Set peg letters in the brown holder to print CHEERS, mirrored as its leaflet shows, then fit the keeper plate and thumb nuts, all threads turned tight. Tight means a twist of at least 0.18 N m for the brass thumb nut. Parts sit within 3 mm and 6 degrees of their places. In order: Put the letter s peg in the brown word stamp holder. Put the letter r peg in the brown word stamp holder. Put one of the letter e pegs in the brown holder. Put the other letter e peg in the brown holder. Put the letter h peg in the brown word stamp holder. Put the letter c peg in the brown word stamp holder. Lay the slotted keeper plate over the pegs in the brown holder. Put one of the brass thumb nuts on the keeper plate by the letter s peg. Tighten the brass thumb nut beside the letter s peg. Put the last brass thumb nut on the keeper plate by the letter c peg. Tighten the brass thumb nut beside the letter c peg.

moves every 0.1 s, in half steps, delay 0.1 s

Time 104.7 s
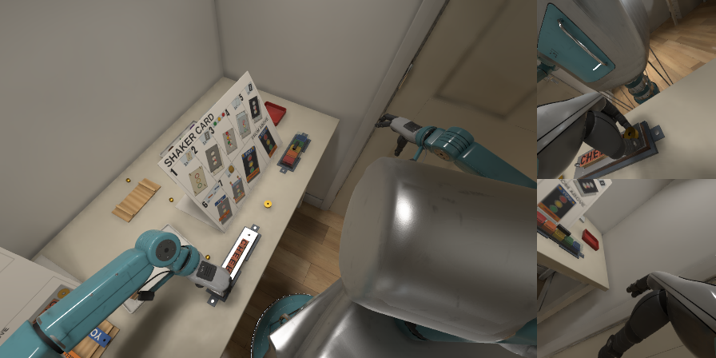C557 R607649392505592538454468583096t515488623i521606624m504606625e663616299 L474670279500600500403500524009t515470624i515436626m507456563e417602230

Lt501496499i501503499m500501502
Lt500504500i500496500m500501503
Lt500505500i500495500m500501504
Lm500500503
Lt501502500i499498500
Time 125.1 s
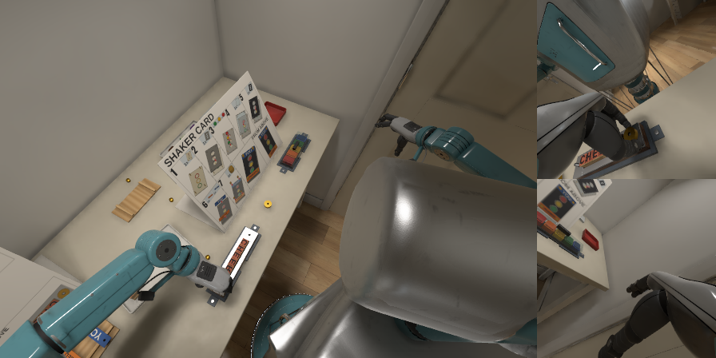C557 R607649392505592538454468583096t515488623i521606624m504606625e663616299 L474670279500600500403500524012t516472624i515434625m507456570e417602230

Lt498490499i502511498
hold
Lt497491498i503511497
Lt496490497i504511497
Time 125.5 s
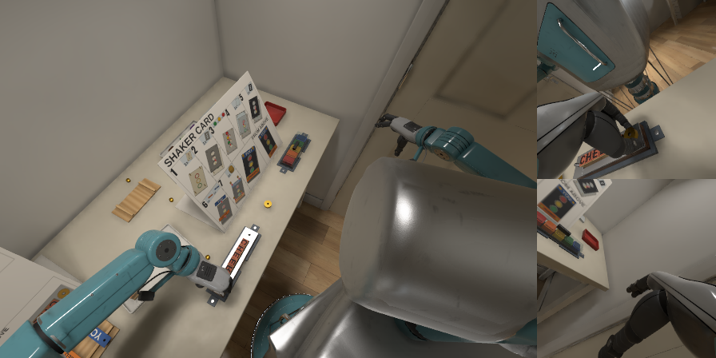C557 R607649392505592538454468583096t515488623i521606624m504606625e663616299 L474670279500600500403500524009t515470625i516436626m507456570e417602230

Lt496489498i505512497
Lt496488498i505512497
Lt497487498i504512497
Lt498486498i502512497
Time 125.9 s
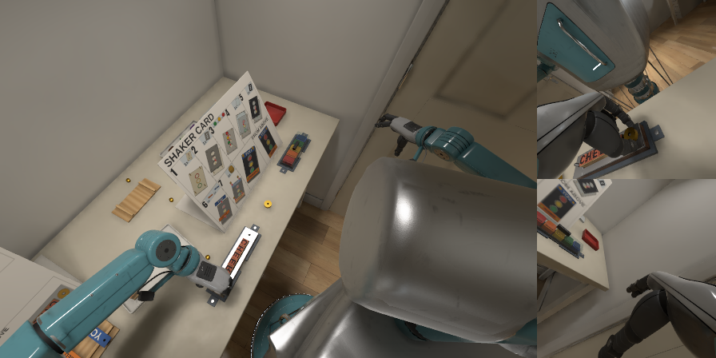C557 R607649392505592538454468583096t515488623i521606624m504606625e663616299 L474670279500600500403500524006t508469625i523439626m507456570e417602230

Li500512497
Lt496497500i502502500
Lt495500500i504498500
Lt496502500i504497500
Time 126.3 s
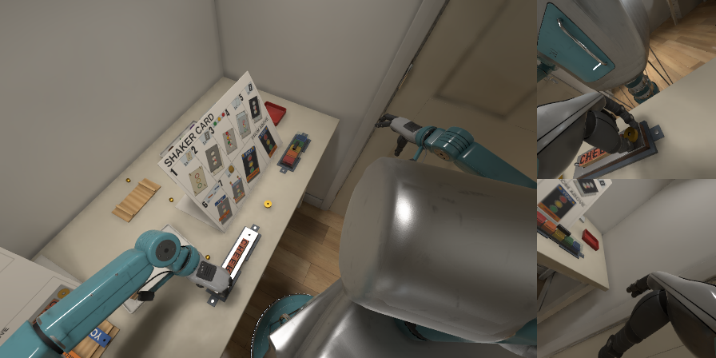C557 R607649392505592538454468583096t515488623i521606624m504606625e663616299 L474670279500600500403500524002t501466625i528442626m507456570e417602230

Lt501504500i500495500
Lt508507500i492493500
Lt514508500i486493500
Lt515506500i487495500
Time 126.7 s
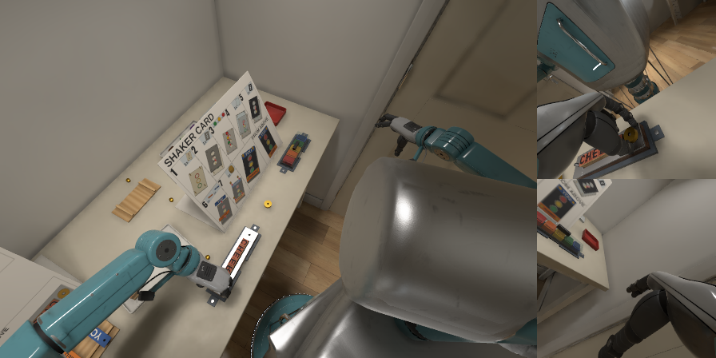C557 R607649392505592538454468583096t515488623i521606624m504606625e663616299 L474670279500600500403500524010t504471625i525435626m507456570e417602230

Lt510500499i492501499
Lt505493499i498507499
Lt501488498i501512498
Lt498489498i501511498
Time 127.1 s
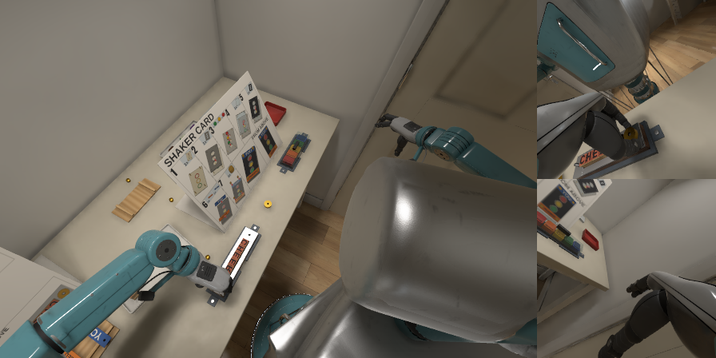C557 R607649392505592538454468583096t515488623i521606624m504606625e663616299 L474670279500600500403500524010t517471624i515435625m507456570e417602230

Li501510498
Lt497491498i502510498
Lt496490497i504511497
Lt495489498i505511497
Lt495488498i505512497
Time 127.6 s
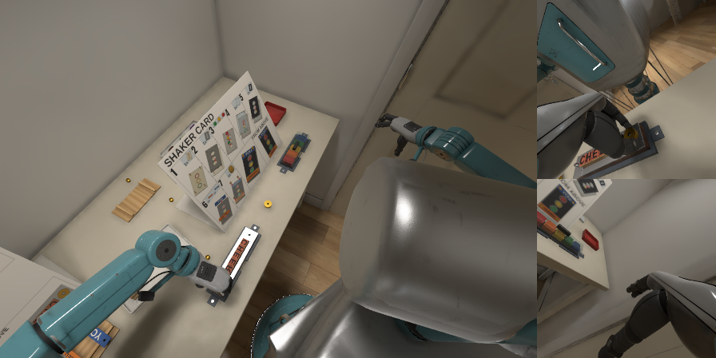C557 R607649392505592538454468583096t515488623i521606624m504606625e663616299 L474670279500600500403500524009t514470625i517436626m507456570e417602230

Lt496487498i504512497
Lt497486498i503512497
Lt499486498i501512497
Lt496496500i503503500
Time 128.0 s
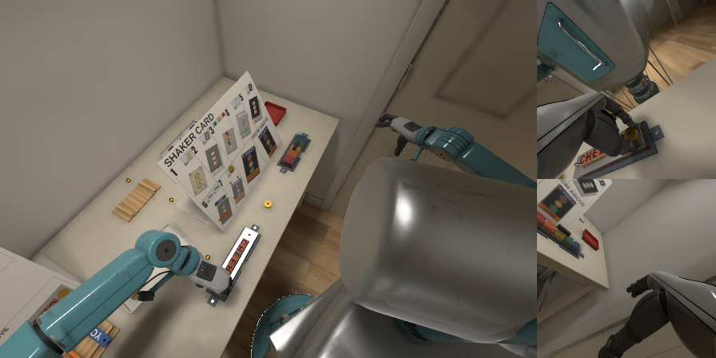C557 R607649392505592538454468583096t515488623i521606624m504606625e663616299 L474670279500600500403500524005t506468625i525440626m507456570e417602230

Lt496499500i504500500
Lt496501500i505498500
Lt499503499i502496499
Lt505506500i495493500
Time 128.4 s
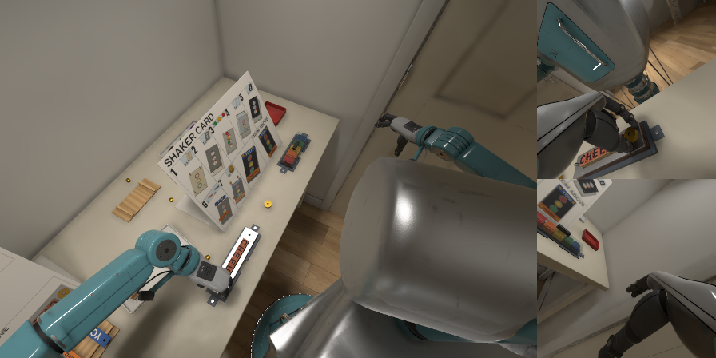C557 R607649392505592538454468583096t515488623i521606624m504606625e663616299 L474670279500600500403500524003t500466625i530441626m507456570e417602230

Lt512508500i488493500
Lt515507500i485494500
Lt512502499i490499500
Lt507496498i496505499
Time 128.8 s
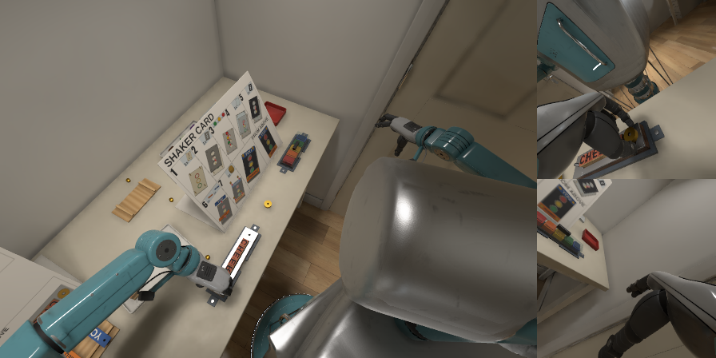C557 R607649392505592538454468583096t515488623i521606624m504606625e663616299 L474670279500600500403500524014t510473625i519433626m507456570e417602230

Lt502490498i500511498
Lt500488498i501512498
Lt498490499
Lt497491498i502510497
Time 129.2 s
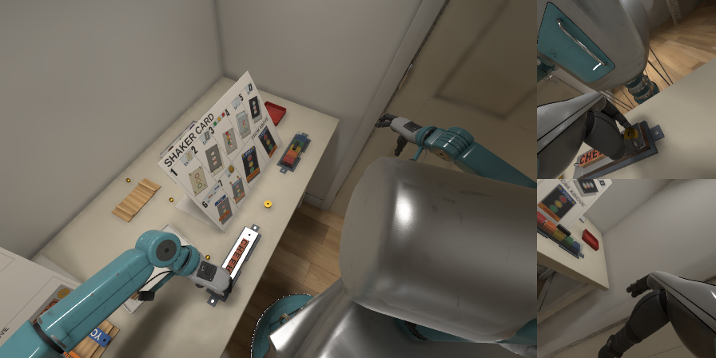C557 R607649392505592538454468583096t515488623i521606624m504606625e663616299 L474670279500600500403500524009t516470624i515436626m507456570e417602230

Lt497490498i504510497
Lt496489498i505511497
Lt495488498i505511497
Lt495487498i504512497
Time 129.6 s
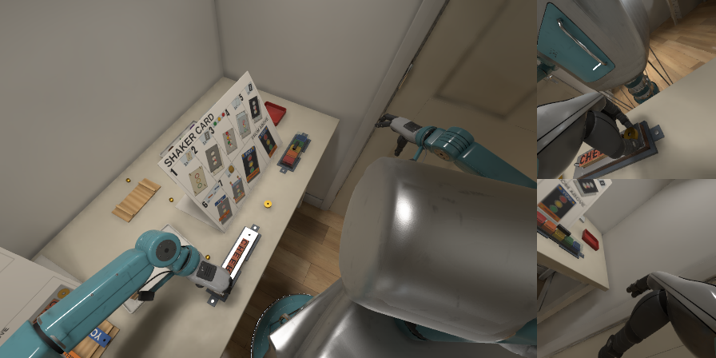C557 R607649392505592538454468583096t515488623i521606624m504606625e663616299 L474670279500600500403500524008t512470625i519437626m507456570e417602230

Lt497486498i503513497
Lt499486498i502513497
hold
Lt496498500i503501500
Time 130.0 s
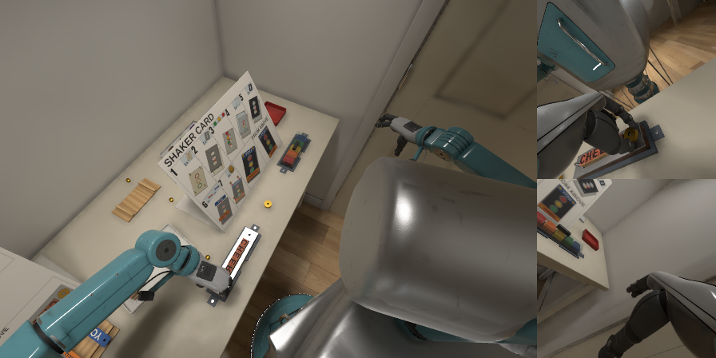C557 R607649392505592538454468583096t515488623i521606624m504606625e663616299 L474670279500600500403500524003t504467625i526441626m507456570e417602230

Lt495500500i504498500
Lt497502500
Lt502505500i498494500
Lt510507500i491492500
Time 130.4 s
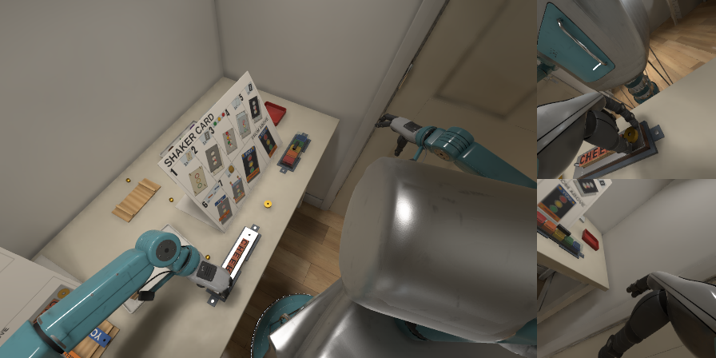C557 R607649392505592538454468583096t515488623i521606624m504606625e663616299 L474670279500600500403500524004t499467625i530440626m507456570e417602230

Lt515507500i486493500
Lt514504499i488497500
Lt508499499i493502500
Lt504492498i499508499
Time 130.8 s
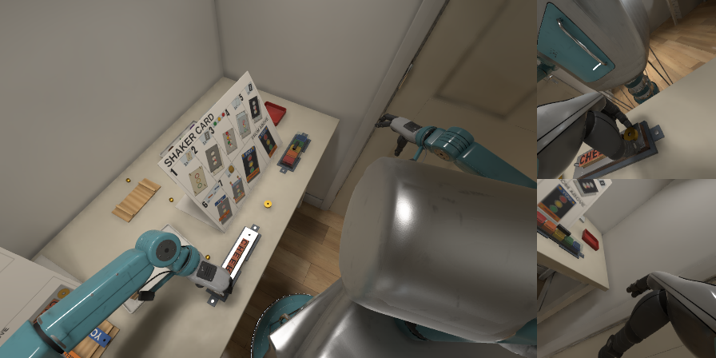C557 R607649392505592538454468583096t515488623i521606624m504606625e663616299 L474670279500600500403500524014t515474625i516432626m507456570e417602230

Lt501489498i501512498
Lt499490498i502511498
Lt498490498
Lt497490498i502511497
Lt496489498i503511497
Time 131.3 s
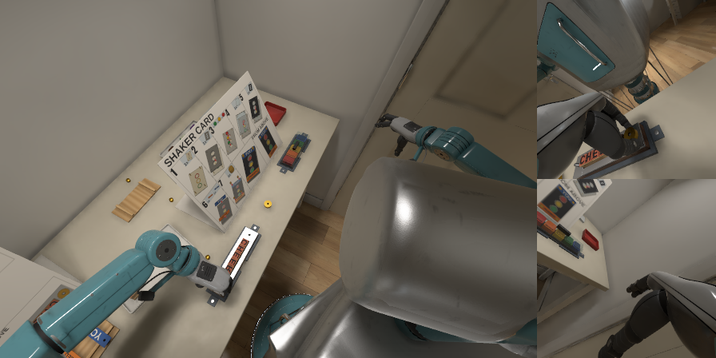C557 R607649392505592538454468583096t515488623i521606624m504606625e663616299 L474670279500600500403500524009t515470624i516436626m507456570e417602230

Lt496489498i505511497
Lt495487498i505512497
Lt496486498i504513497
Li502513497
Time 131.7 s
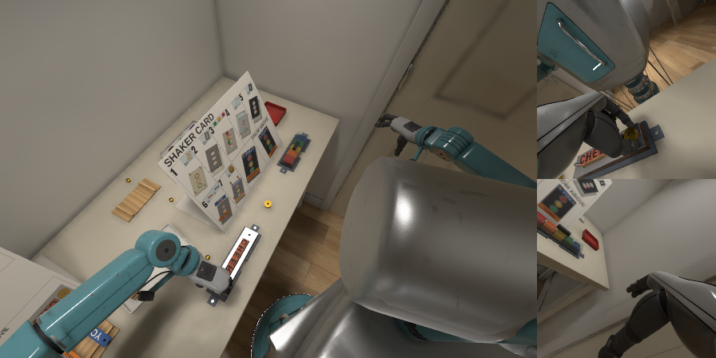C557 R607649392505592538454468583096t515488623i521606624m504606625e663616299 L474670279500600500403500524007t508469625i522438626m507456570e417602230

Lt500486498i501512497
Lt496496499i503502499
Lt495499499i504499499
Lt495501500i504498500
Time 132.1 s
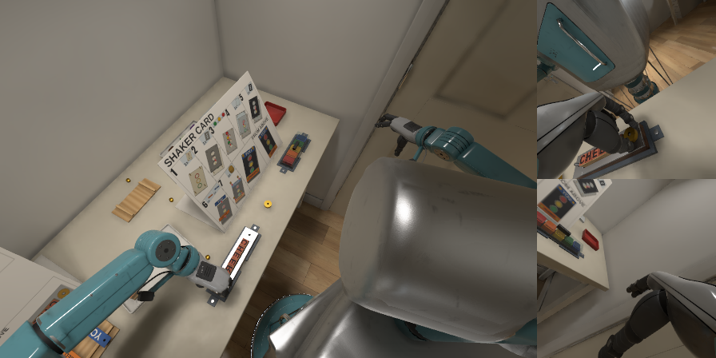C557 R607649392505592538454468583096t515488623i521606624m504606625e663616299 L474670279500600500403500524003t502466625i528441626m507456570e417602230

Lt499503500i501496500
Lt507506500i494493500
Lt513507500i487492500
Lt515506499i486494500
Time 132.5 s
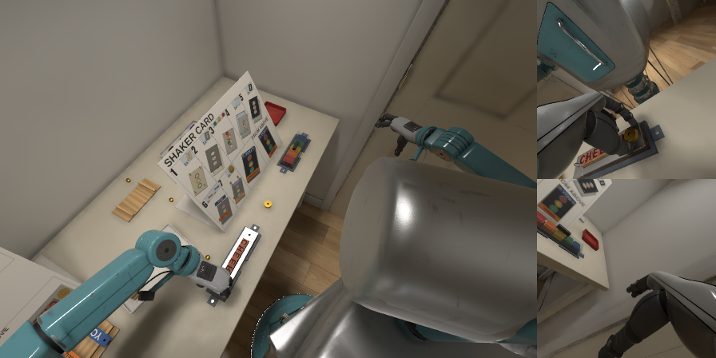C557 R607649392505592538454468583096t515488623i521606624m504606625e663616299 L474670279500600500403500524009t504470625i526436625m507456570e417602230

Lt511501499i491500500
Lt506495499i497506499
Lt502489498i501511498
Lt500489498i501512498
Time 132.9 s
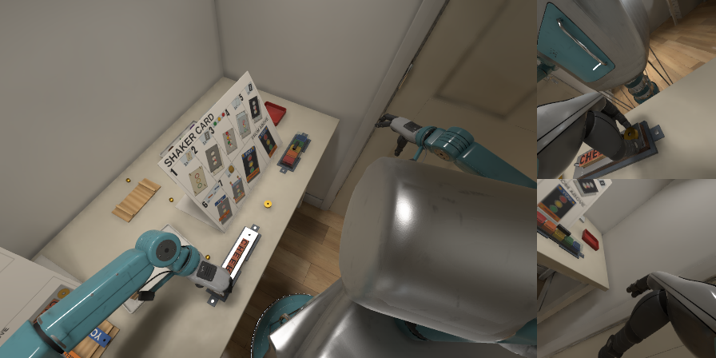C557 R607649392505592538454468583096t515488623i521606624m504606625e663616299 L474670279500600500403500524011t517472624i515434625m507456570e417602230

Lt497490498i501511498
Li502511497
Lt496490498i503511497
Lt495489498i504511497
Lt495488498i505511497
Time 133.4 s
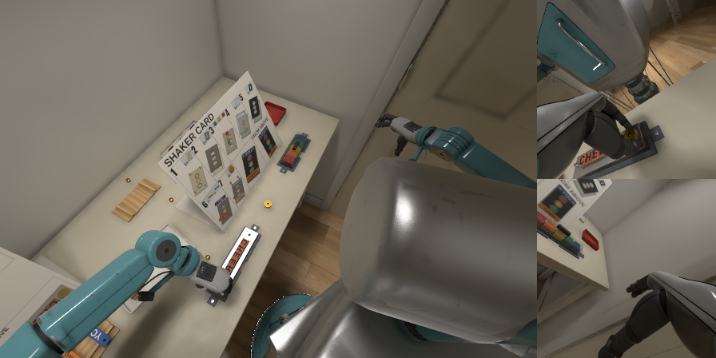C557 R607649392505592538454468583096t515488623i521606624m504606625e663616299 L474670278500600500403500524009t515471624i517436626m507456570e417602230

Lt495487498i505512497
Lt496486498i503513497
Lt498486498i502512497
Li500511497
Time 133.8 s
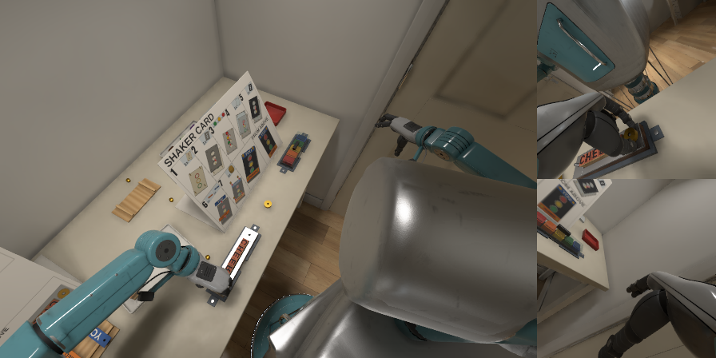C557 R607649392505592538454468583096t515488623i521606624m504606625e663616299 L474670278500600500403500524005t507468625i525439626m507456570e417602230

Lt495498499i504501500
Lt494501499i504498500
Lt496502500i502496500
Lt503506500i497494500
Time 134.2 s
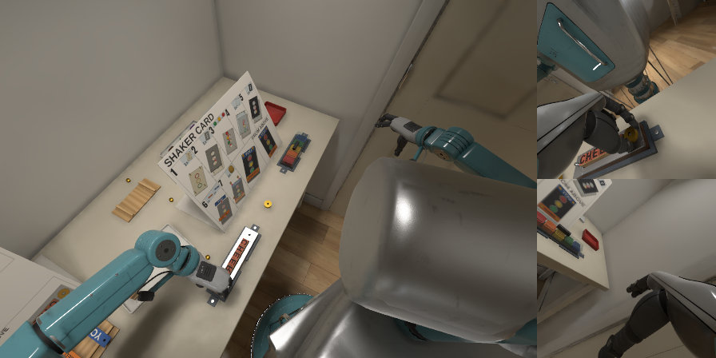C557 R607649392505592538454468583096t515488623i521606624m504606625e663616299 L474670279500600500403500524002t501466624i530441626m507456570e417602230

Lt511507500i490492500
Lt515507500i485494500
Lt513503500i488497500
Lt507497499i494504499
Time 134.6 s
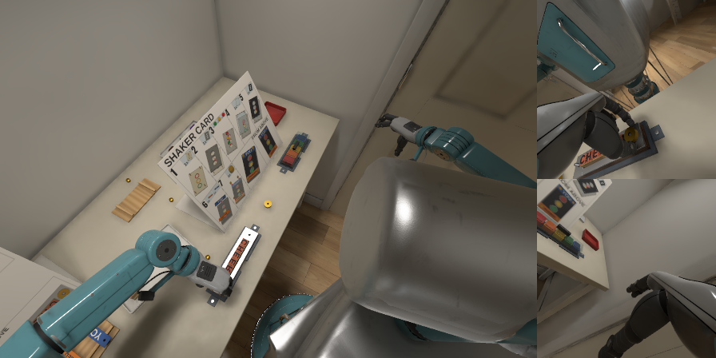C557 R607649392505592538454468583096t515488623i521606624m504606625e663616299 L474670279500600500403500524013t509473625i521433626m507456570e417602230

Lt503491498i500510498
Lt501488498i502512498
Lt498490498i501511498
Li501510498
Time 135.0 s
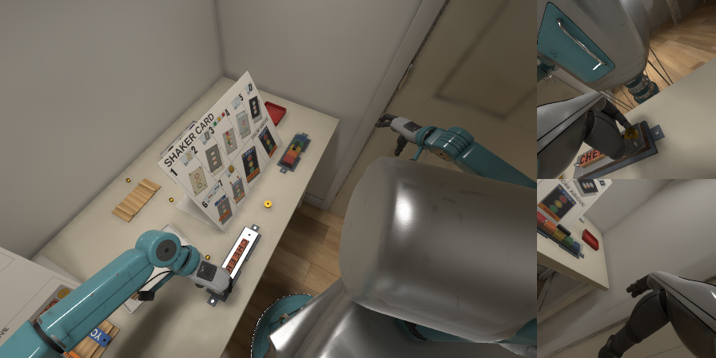C557 R607649392505592538454468583096t515488623i521606624m504606625e663616299 L474670279500600500403500524009t516470624i515436625m507456570e417602230

Lt497490498i503510498
Lt496489498i504511497
Lt495488498i505511497
Lt496487498i505512497
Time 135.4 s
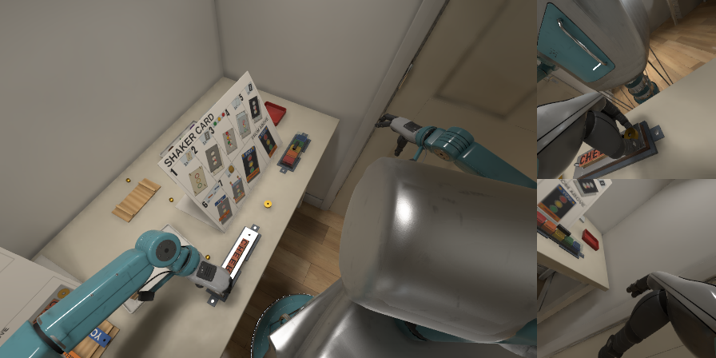C557 R607649392505592538454468583096t515488623i521606624m504606625e663616299 L474670279500600500403500524009t513470625i517436626m507456570e417602230

Lt497486498i504512497
Lt498486498i502512497
Li500512497
Lt496497500i503502500
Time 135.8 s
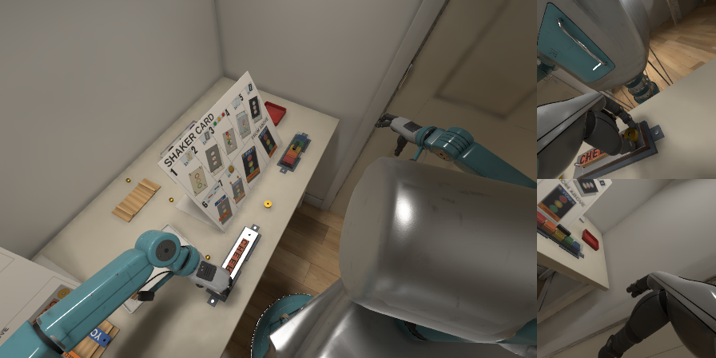C557 R607649392505592538454468583096t515488623i521606624m504606625e663616299 L474670279500600500403500524004t505467625i525440626m507456570e417602230

Lt495500500i505499500
Lt496501500i504497500
Lt501504499i500495499
Lt508507500i492493500
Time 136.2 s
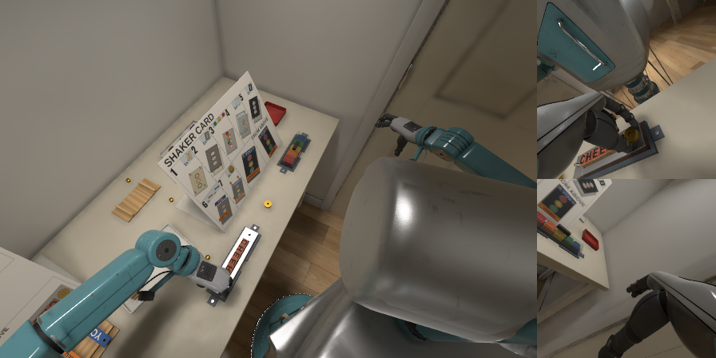C557 R607649392505592538454468583096t515488623i521606624m504606625e663616299 L474670279500600500403500524003t499466625i530440626m507456570e417602230

Lt515508499i487493500
Lt515506499i487495500
Lt510500499i492501500
Lt504494499i497507499
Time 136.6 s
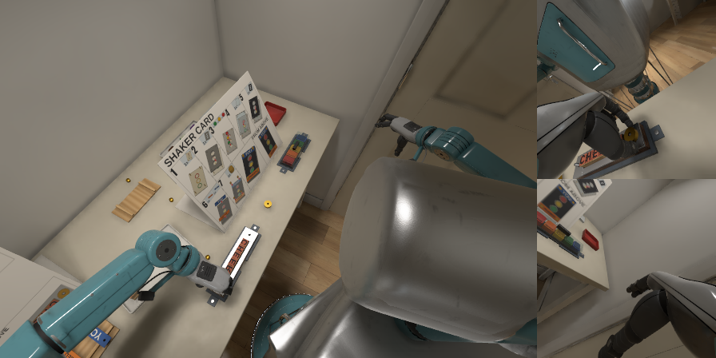C557 R607649392505592538454468583096t515488623i521606624m504606625e663616299 L474670279500600500403500524014t512473624i518432626m507456570e417602230

Lt501489498i501512498
Lt498490499i502511498
Li502510498
Lt497491498
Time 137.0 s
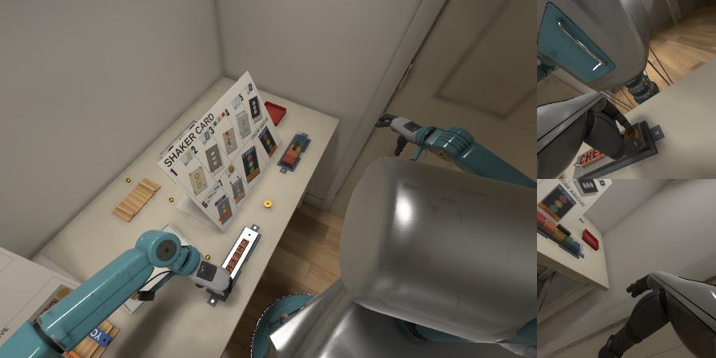C557 R607649392505592538454468583096t515488623i521606624m504606625e663616299 L474670279500600500403500524009t516470624i516436626m507456570e417602230

Lt496490497i503511497
Lt495489498i504511497
Lt495488498i505512497
Lt496487498i505512497
